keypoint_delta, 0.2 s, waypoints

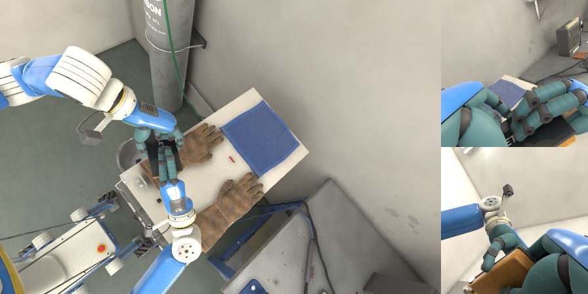R -22 527 152, -28 13 95, -4 -99 12, 13, tips 14 36 123, 16 63 126, 3 64 125. L -24 519 164, 11 93 -36, -96 1 -27, 39, tips 15 -10 124, 15 -84 125, 6 -45 63. Base. Camera 728, 21 92 32, 98 -22 0

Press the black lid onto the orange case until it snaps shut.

R501509500501490500502515498t504524490i503475490m502488495 L498492501518501504490500496t502466493i503533493m500500500 B500500500
